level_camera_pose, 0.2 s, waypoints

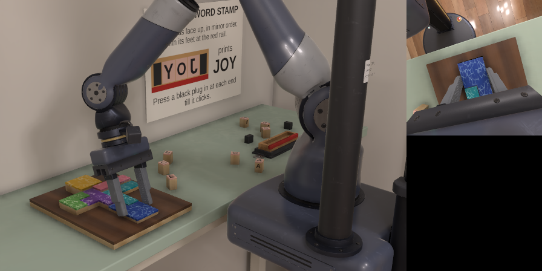R -129 461 936, 24 95 -21, -65 0 -76, 54. Camera 496, 0 32 95, 100 -1 0
R468615484524595479435500424054

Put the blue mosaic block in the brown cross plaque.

R468615484524595479435500424069
